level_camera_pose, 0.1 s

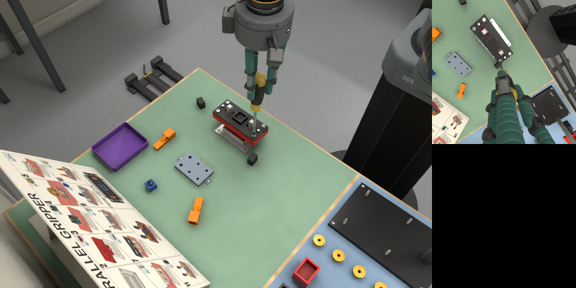R 69 572 545, 0 100 0, 62 0 78, 31. Base. Camera 809, -3 82 57, 100 3 0
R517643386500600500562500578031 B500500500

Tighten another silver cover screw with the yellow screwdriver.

R517644386500600500594500535022
